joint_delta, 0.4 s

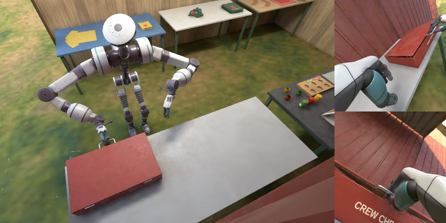R joints 52 76 -75 123 -68 -66 128, 624 -351 115, 89 1 -46, 46 0 89, 0, tips 19 56 149, 33 60 152, 5 63 152. L joints 56 63 -37 134 52 -60 27, 595 182 191, 16 -10 -98, -82 53 -19, 44, tips 22 -26 153, 30 -90 155, 6 -90 155. Torso joints 470. Base. Camera 1424 -182 1369, -57 25 -78, 40 92 0

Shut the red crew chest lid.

R494494498491490496503500t506523489i496487494m501493497 L499502501501500501500500t500500500i500500500m500500500 B500500500
